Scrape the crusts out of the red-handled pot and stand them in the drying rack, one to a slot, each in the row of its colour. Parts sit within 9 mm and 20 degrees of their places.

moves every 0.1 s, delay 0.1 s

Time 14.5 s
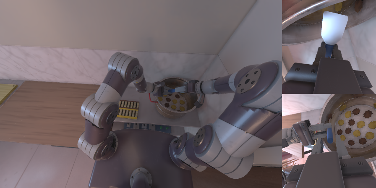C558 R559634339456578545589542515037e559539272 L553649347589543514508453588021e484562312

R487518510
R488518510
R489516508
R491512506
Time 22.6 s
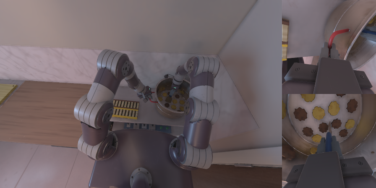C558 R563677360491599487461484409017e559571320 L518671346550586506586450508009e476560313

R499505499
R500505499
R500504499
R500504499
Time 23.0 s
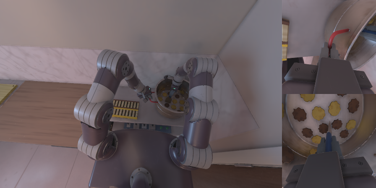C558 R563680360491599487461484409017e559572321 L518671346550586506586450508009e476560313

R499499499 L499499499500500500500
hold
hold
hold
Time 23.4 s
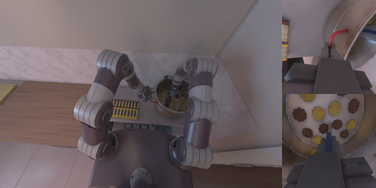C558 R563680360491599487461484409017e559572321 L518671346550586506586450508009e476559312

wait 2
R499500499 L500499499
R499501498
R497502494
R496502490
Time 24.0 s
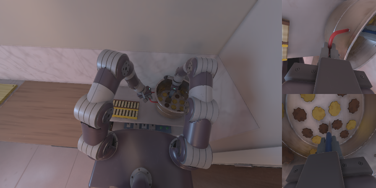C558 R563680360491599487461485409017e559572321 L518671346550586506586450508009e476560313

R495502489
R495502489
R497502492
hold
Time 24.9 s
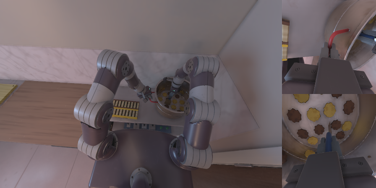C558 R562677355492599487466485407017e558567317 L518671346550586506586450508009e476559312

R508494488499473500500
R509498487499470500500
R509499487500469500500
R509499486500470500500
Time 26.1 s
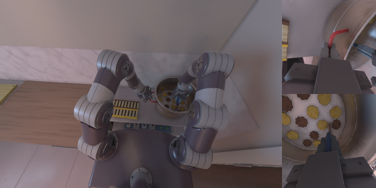C558 R573675339509599487574484435017e559560311 L518671346550586506586450508009e476560313

hold
hold
R499506499
R498512500
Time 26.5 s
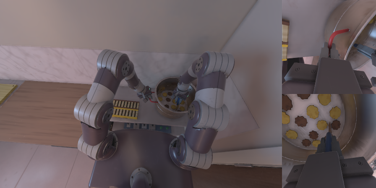C558 R573675339509599487575484435017e559560311 L518671346550586506586450508009e476560313

R499511500
R501507498
R504503494
R507502491
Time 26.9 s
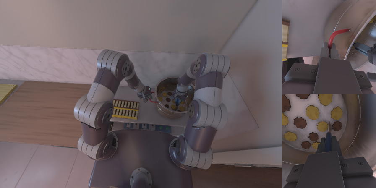C558 R573680339509599487574484435017e560562313 L518671346550586506586450508009e476560313

R509502490
R509502491
R505502494
hold
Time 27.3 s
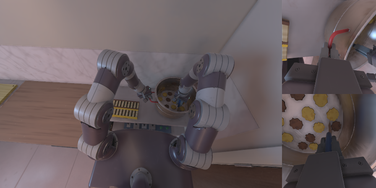C558 R576680337509599488575485435017e562561312 L518671346550586506586450508009e476560313

R501502497
hold
R500500497
R495492496499500499500
R488484497499499499500
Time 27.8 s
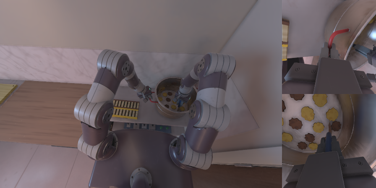C558 R576678336510599487575484435017e561560311 L518671346550586506586450508009e476559313

R478486497500497500500
R471494497500496500500
R468498497500496500500
R467499497500497501500
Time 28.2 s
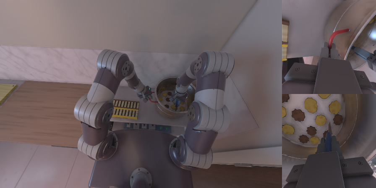C558 R566675335511599487577483439017e553557309 L518671346550586506586450508009e476560313

R467500496500497501500
R470501497500496501500
R482505498
R494511498
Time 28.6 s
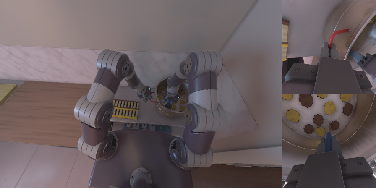C558 R553676335511599488581484443017e546558309 L519671346550586506586450508009e476560313

R499511499
R501507498
R505503495
R509501493
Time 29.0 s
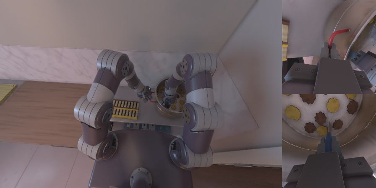C558 R553680334511599488581484443017e547560311 L518671346550586506586450508009e476560313

R510501492
R510501492
R506501494
hold
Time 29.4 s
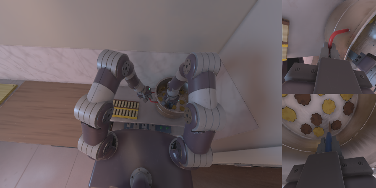C558 R557680332511599488581485443017e549559310 L518671346550586506586450508009e476560313

hold
hold
R501492503499496500500
R501484509500491500500
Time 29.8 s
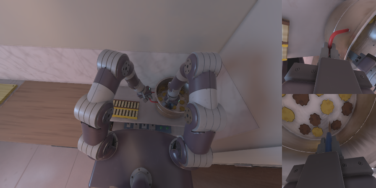C558 R557678332511599488582484445017e549558310 L518671346550586506586450508009e476560313

R501486516500485500500
R501494521500480500500
R502499524500477500500
R502501522500479500500
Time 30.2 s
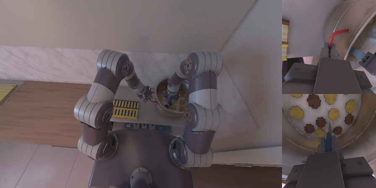C558 R558675341514599491594484470017e549558310 L518671346550586506586450508009e476560313

R501505513501487500500
R500510503
R500511499
R501508499
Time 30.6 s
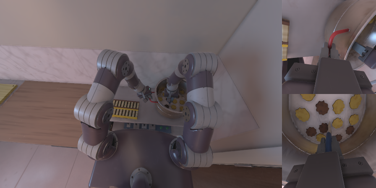C558 R559679344515599493597484481017e549562313 L518671346550586506586450508009e476560313

R506503498
R510501496
R513501496
R512501496
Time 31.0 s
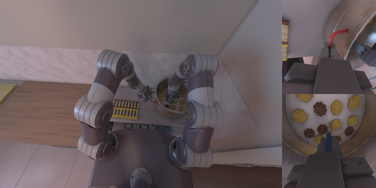C558 R562680344514599494597485481017e551562313 L519671346550586506586450508009e476560313

hold
R502501497
hold
hold
R505492498499502500500
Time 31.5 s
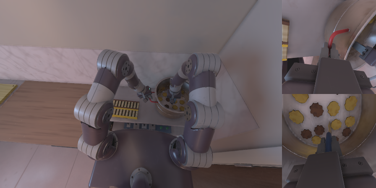C558 R564680343515599494597484481017e552562313 L518671346550586506586450508009e476560313

R511484498499505500500
R518486499500508500500
R524494500500510500500
R526498500500511500500
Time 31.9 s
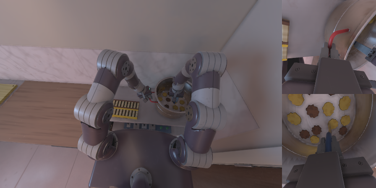C558 R570675343514599492595485472017e557560311 L518671346550586506586450508009e476560313

R524500499500511499500
R515506499500507499500
R505511499
R500510499
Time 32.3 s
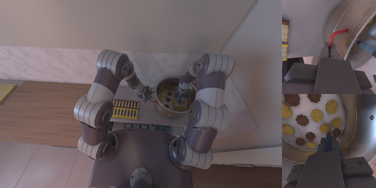C558 R578677343513599490591484461017e561562312 L518671346550586506586450508009e476560313

R500507499
R504503497
R509501495
R510501494
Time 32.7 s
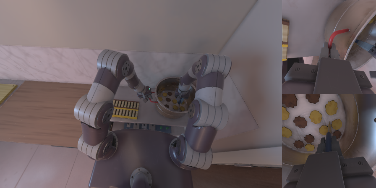C558 R580680343513599491591484461017e563563313 L519671346550586506586450508009e476560313

R510502495
R506501496
hold
hold
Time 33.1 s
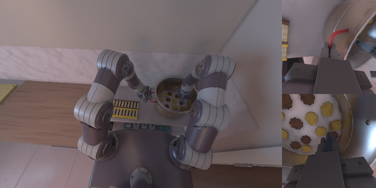C558 R583680342513599491591484461017e564563312 L518671346550586506586450508009e476560313

hold
R498492502500497500500
R497484507500493500500
R496486514500488500500
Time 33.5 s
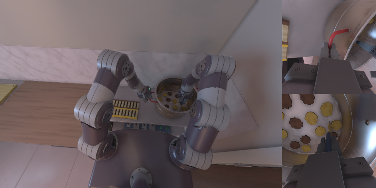C558 R582677342514599491592484464017e563561311 L518671346550586506586450508009e476559313

R494494520500485500500
R494499522500484500500
R495500520500484500500
R496505512500490500500
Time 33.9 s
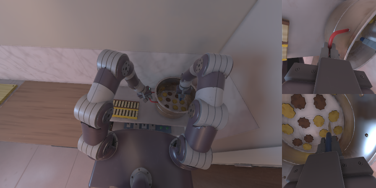C558 R581675351515599494598484485017e561564314 L518671346550586506586450508009e476559312

R498511504
R500511499
R502507499501500500500
R506503498
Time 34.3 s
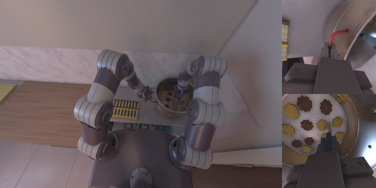C558 R580680353515599495598484491017e561567316 L518671346550586506586450508009e476559312

R510502497
R511502497
R511502498
R507502498
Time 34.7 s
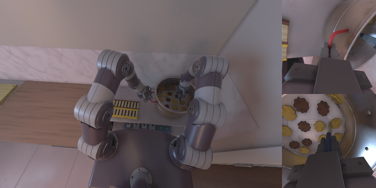C558 R584680353516599496598484491017e564567316 L518671346550586506586450508009e476560313

hold
hold
hold
R492492500499502500500
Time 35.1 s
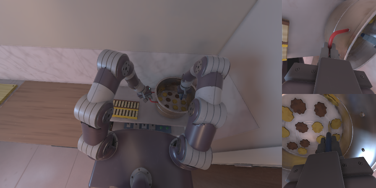C558 R585680353516599496598484491017e564567316 L518671346550586506586450508009e476560313

R484484503499505500500
R473485507500508500500
R464493509500510501500
R461498511500511501500
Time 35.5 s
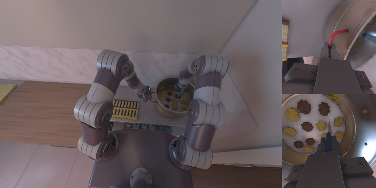C558 R577675356515599494597484482017e558565316 L518671346550587506586450508009e476560313

R464501511500510500500
R477506506500507500500
R492511501
R500511499501500501500
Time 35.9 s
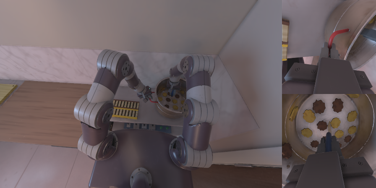C558 R565677359514599491594484471017e552569319 L519671346550587506586450508009e476559312

R502507498
R505503497
R508501496
R510501495
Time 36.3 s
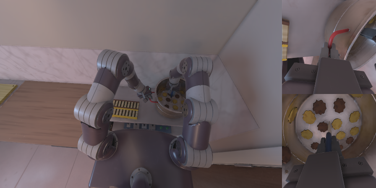C558 R566680359514599492594484471017e554569319 L519671346550586506586450508009e476560313

R511501495
R507501497
hold
hold
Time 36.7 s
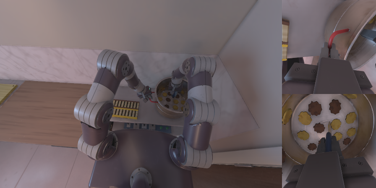C558 R569680358514599492594485471017e555569319 L518671346550586506586450508009e476560313

hold
R495492497500495500500
R490484496500488500500
R483486495500481500500
